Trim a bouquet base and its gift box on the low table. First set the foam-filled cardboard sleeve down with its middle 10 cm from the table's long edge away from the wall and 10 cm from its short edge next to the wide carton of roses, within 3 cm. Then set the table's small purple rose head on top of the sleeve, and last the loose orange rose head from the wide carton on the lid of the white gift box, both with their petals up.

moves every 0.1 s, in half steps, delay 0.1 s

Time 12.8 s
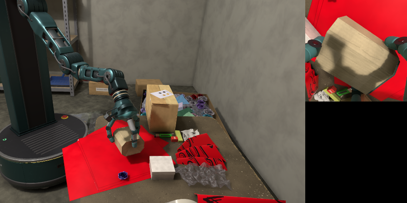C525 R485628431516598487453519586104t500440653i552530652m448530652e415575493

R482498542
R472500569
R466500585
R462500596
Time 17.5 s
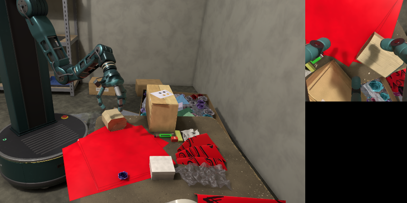C525 R468612468517597483454523586089t500445653i544526652m455526652e399597517

R523448412491500498500t500507500i490494500m510494500
R522448411491502498500t500509500i496498500m505497500
R523448412494502498500t500512500i496498500m504498500
R523448412493500499500t500512500i496498500m504498500
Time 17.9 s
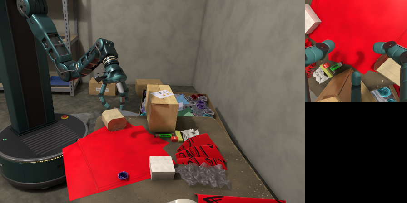C525 R473601450517596478455528585069t500453653i535520652m465520652e407589507

R523448412491500498500t500502499i494497499m505497499
R523448412491502498500t500502500i499499500m502499500
R523448412491502498500t500502500i499499500m501499500
R523448412491500498500t500507499i496497499m505497499
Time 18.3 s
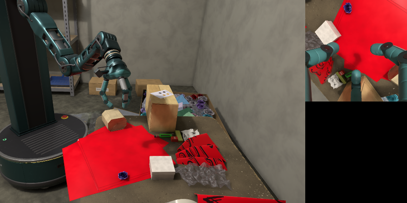C525 R478591431518595473455532584058t500460652i531518652m469518652e414578496

R523448412493500496500t500503500i500500501m500500501
R523448412494500498500i501501500m499501500
R523448412493500499500
R521450418491500498500
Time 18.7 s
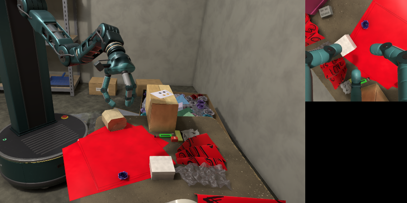C525 R483580413518593469456536582055t500464652i531518652m469518652e418563485

R520456425
R516466442494502498500
R513476461
R506488481
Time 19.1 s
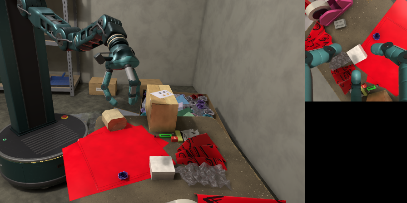C525 R486572399519592465457540581056t500464652i532518652m469518652e421545477

hold
R500500500
hold
hold
R500506500e499508502
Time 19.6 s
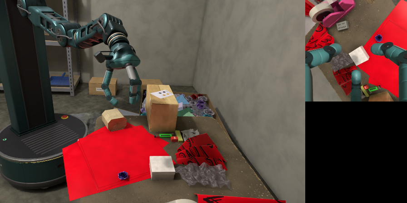C525 R487571397519592465457540581056t500464652i532518652m469518652e421541476

R500514500e499518502
R500524500e499528502
R500532500e500534503
R500542500e499542502
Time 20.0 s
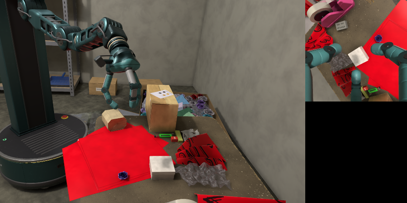C525 R487574397519591464457540581056t500464652i532518652m469518652e421544476

R500552500e499550502
R500560500e499556502
R500556500e499554502
R500550500e499550502
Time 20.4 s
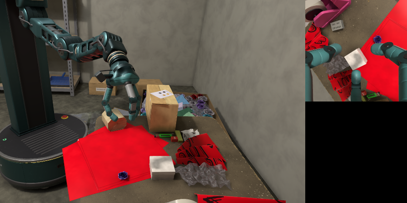C525 R486585397519592465457540581056t500464652i532518652m469518652e421554476

R500546500e500548500
R500546500e500548500
R500548500e500548500
R500548500e500550500
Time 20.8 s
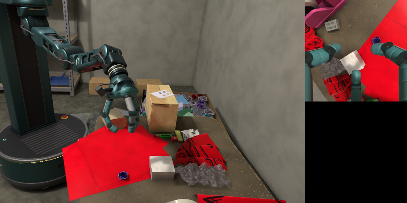C525 R487595397519591464457540581056t500464652i532518652m469518652e421564476

R500548500e500550500
R500546500e500548500
R500546500e500548500
R500546500e500548500
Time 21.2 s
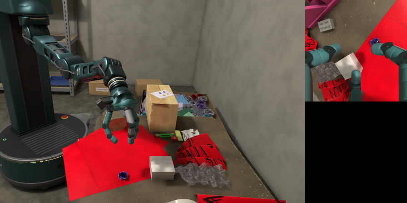C525 R486605397519591464457540581056t500464652i532518652m469518652e421574476

R500548500e500548500
R500550500e500550500
R500548500e500548500
R500548500e500550500
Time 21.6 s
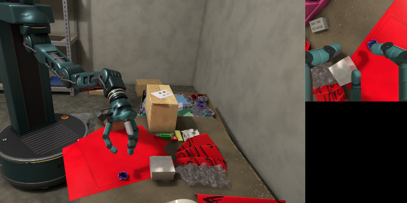C525 R486615397519591464457540581056t500464652i532518652m469518652e421584476

R500546500e500548500
R500546500e500548500
R500544500e500546500
R500538500e500544500
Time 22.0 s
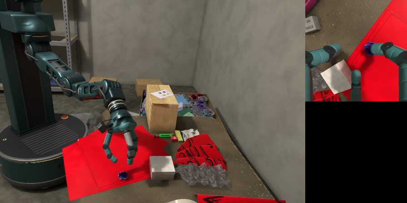C525 R486625397519591464457540581056t500464652i532518652m469518652e421594476

R500530500e500536500
R500518500
hold
hold
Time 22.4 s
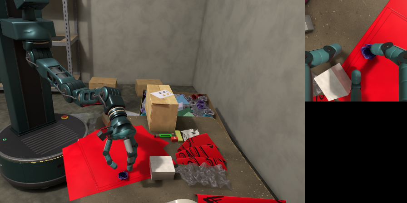C525 R487630397519592465457540581056t500464652i532518652m469518652e421601476

hold
hold
R500502500
R500504500
R500516500
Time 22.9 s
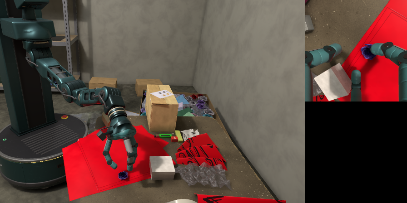C525 R487630397519592464457540581056t500464652i532518652m469518652e421601476

R501530498
R500540497
R498542499
R498538499498500499500
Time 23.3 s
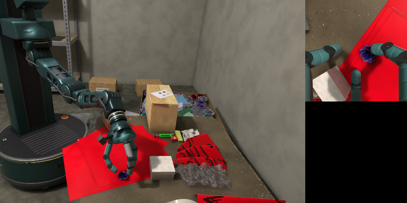C525 R487635397519592465457540581056t500464652i532518652m469518652e421603476

R500532500
R500520500
R500508500
hold
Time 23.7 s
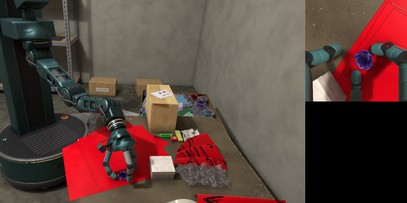C525 R486642397519591464457541580056t500464652i532518652m469518652e420607477

hold
Rt500502500i499499500m501499500
R500502500t500508500i494496500m506496500
Rt500512500i490494500m510494500
Rt500512500i490494500m510494500
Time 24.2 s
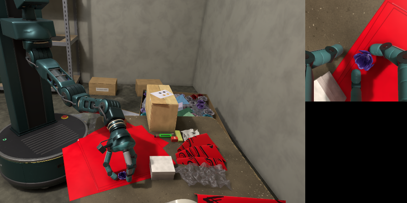C525 R486642397520591464457541580048t500469653i528516652m472516652e420607477

Rt500505500i491495500m509495500
Rt500502500i499500500m501500500
Rt500504499i494496498m506496498
Rt500508497i489494495m511494495
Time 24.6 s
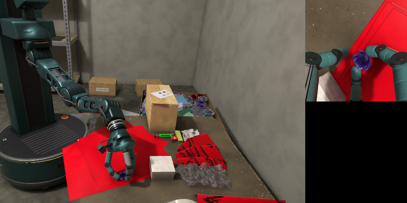C525 R486642397520591464457541580035t500477652i524514653m476514653e420607477

Rt500508497i488493495m512493495
hold
Rt500500501i492495497m508495497
Rt500499501
Rt500499500i492495496m509495496
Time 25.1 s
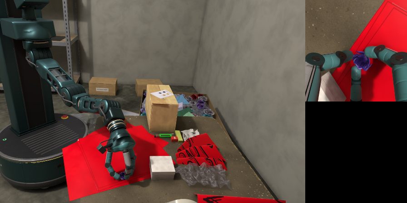C525 R486642397520591464457541580028t500484650i522512652m478513653e420607477

R500496500t500501499i490494496m510494496
R500484500t500502499m511494496
R500468500
R500458500
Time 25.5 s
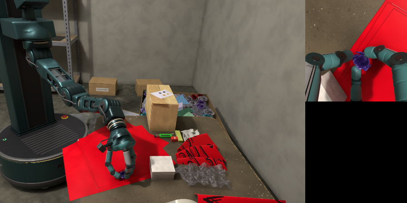C525 R486640397520591464457541580026t500485650i521512652m478513653e420606477

R500456500
R500472500
hold
hold
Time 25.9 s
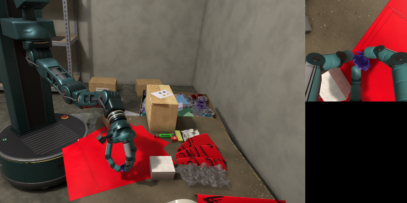C525 R486633397520591464457541580025t500486649i521512652m478513653e421603476

hold
R496494520500502500500
R489488543500504500500
R482484569500508500500
R478480587499510502500
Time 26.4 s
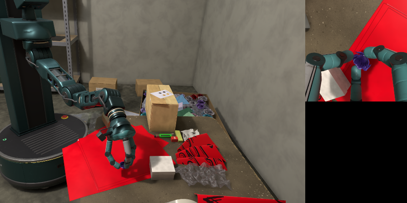C525 R486632401519591464458541581025t500486649i520512652m478513653e421608478

R473476598500512503500
R473474601502514501500
R472474603502514501500
R474476604502514501500
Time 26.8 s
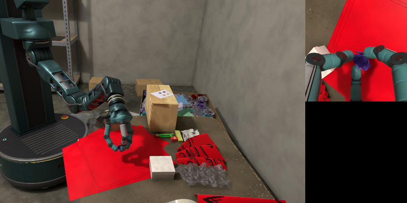C525 R480628419516591462465541584025t500486649i520512652m478513653e422621488

R474476604502512501500
R474474604502512501500
R474474604502514501500
R474478604500514503500
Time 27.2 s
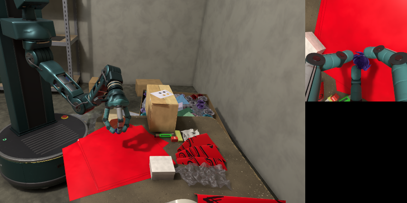C525 R475622441513591461472542587025t500486649i520512652m478513653e425628499

R472484606500514503500
R472490606502514501500
R474496604502514501500
R473498601502512501500
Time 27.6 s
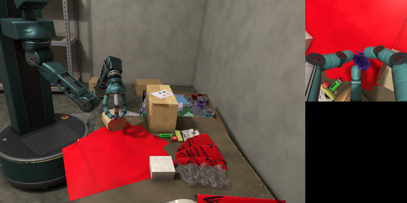C525 R469619462510591460481542589025t500486649i520512652m478513653e428630511

R477504588500512503500
R482512569500510503500
R490522545
R495528524
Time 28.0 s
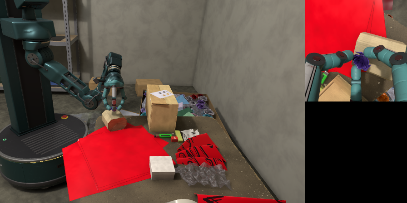C525 R464620480506591459487541590025t500486649i520512652m478513653e429633524

R496530510
R499526504
R500516500
R500506500
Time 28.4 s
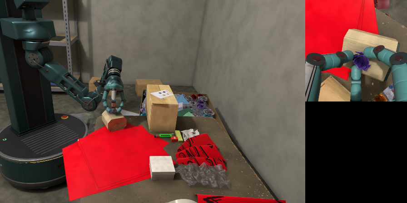C525 R463626483505591459488541590025t500486649i520512652m478513653e425638526

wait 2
Rt500499500
R500498500t500491502i499499499m503499498
Rt500473504i515509501m486508500
R501496498t500463503i527516501m474515500
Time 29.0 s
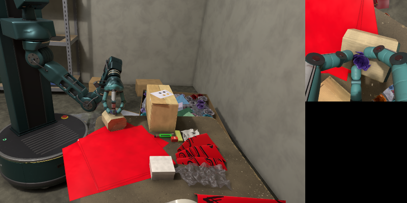C525 R463626483505591459488541590027t500484650i521512652m478513653e425638526

R500494500i527516500m473515500
R500492500t500481499i523513499m477513499
R500476503t500491499i511506499m483510498
R503458508i503502500m495503500
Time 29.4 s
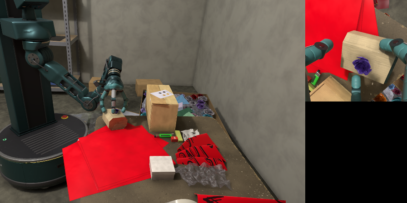C525 R463625483505591459488541590092t500447653i548528653m452527653e426637526

R512462535497490495500i499499500m502499500
R522480564494480492500
R529504586491472489500
R534518595489470488500
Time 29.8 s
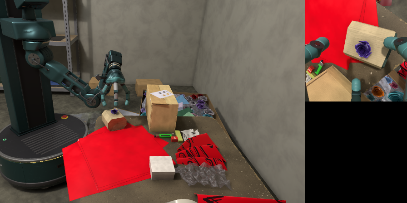C525 R466618490511590458483543588101t500442652i551529652m448530652e429634531

R536526600489468488500
R536526602489468488500
R534528601489470488500
R534528601488470487500
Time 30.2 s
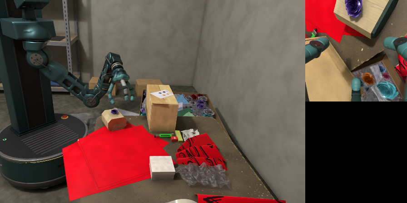C525 R474623510528585455468552579100t500442652i550529652m449529652e422641544

R536528600489468488500
R536526600489468488500
R536526600489468488500
R534528598489468488500
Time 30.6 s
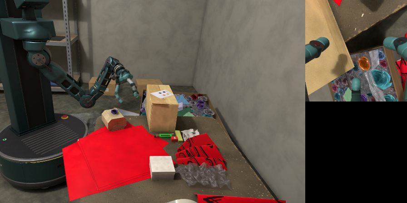C525 R482628531544578456457562566100t500442652i550529652m449529652e412647554

R534526593492470488500
R530524584492472488500
R523518568492478491500
R518514547494484495500
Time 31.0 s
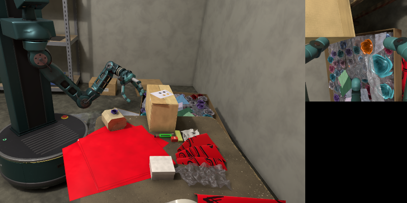C525 R489633550559571462450570551100t500442652i550529652m449529652e405651558

R510506525
R503502508501496498500
hold
hold
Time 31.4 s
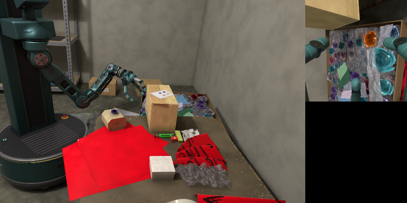C525 R491635557564568464449572546100t500442652i550529652m449529652e403652559

hold
hold
R500504500e502506501
R500516500e502518501
R500534500e502534501
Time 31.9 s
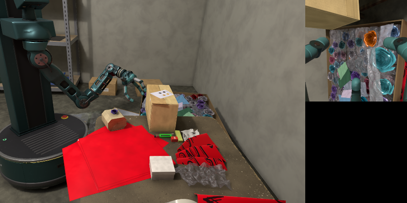C525 R491635557564568465449572546100t500442652i550529652m449529652e403652559

R500548500e498544499
R500554500e494548498
R500548500e498544499
R498544499e500544500
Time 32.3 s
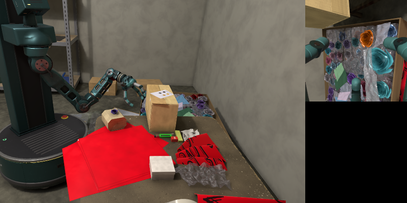C525 R491644557564568465449572546100t500442652i550529652m449529652e402660559

R500536500e503542503
R500522500e506530505
R500506500
hold
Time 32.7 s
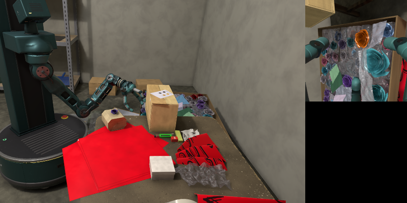C525 R491652557564568465448572546100t500442652i550529652m449529652e403669559

hold
hold
R501504498
R507518492
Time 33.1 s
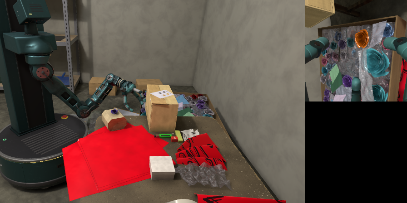C525 R491651557564568465449572546100t500442652i550529652m449529652e403669559

R512536486502500501500
R520558477500498503500
R528570471502498504500
R540578469502498504500
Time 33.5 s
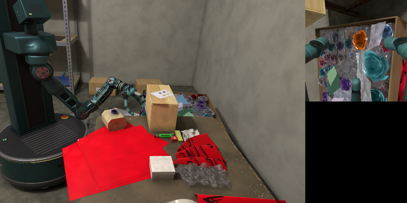C525 R494658554564569465448572546100t500442652i550529652m449529652e402671556

R553576472503498503500
R565568480503496503500
R574556485502496504500
R577544490502496504500
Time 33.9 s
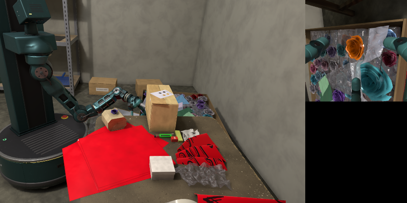C525 R504674548562571467445570546100t500442652i550529652m449529652e403671552

R573532495
R559520499502498501500
R543510503
R523504501
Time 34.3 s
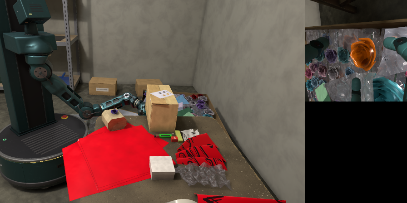C525 R519681547561573469442568546100t500442652i550529652m449529652e412665552

hold
hold
hold
R513510498495502503500
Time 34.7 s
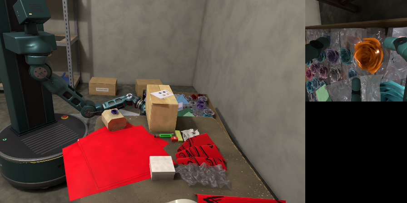C525 R521682547561573469442568546100t500442652i550529652m449529652e415663552

R525520498488506508500
R528526498487506509500
R521526500489504506500
R513526498
